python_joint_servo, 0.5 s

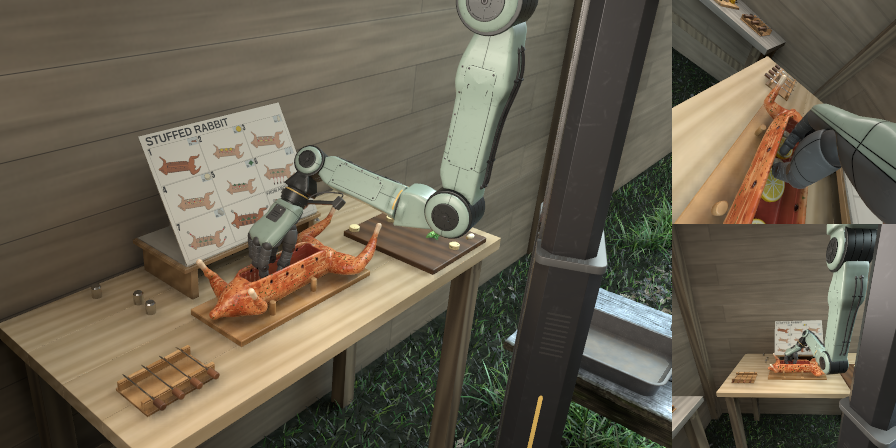R joints 14 -2 101 36 -88 -76, 481 24 74, 3 -2 -100, 45 89 0, 5, tips 20 42 149, 20 79 150, 8 53 86, -13 49 76. Torso joints 831. Base. Camera -15 1236 839, 25 -86 -44, -95 -30 4
arm.servo_j([0.249, -0.031, 1.759, 0.621, -1.542, -1.323])
arm.gripper.move(0.005)
arm.move_thumb(0.020, 0.042, 0.149)
arm.move_index(0.020, 0.079, 0.150)
arm.move_middle(0.008, 0.053, 0.086)
arm.move_ring(-0.013, 0.049, 0.076)
torso.move(0.831)
base.move(0.000, 0.000, 0.000)

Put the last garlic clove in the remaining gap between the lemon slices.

arm.servo_j([0.311, -0.060, 1.981, 0.619, -1.678, -1.185])
arm.gripper.move(0.013)
arm.move_thumb(0.020, 0.035, 0.149)
arm.move_index(0.020, 0.080, 0.150)
arm.move_middle(0.008, 0.053, 0.089)
arm.move_ring(-0.013, 0.049, 0.079)
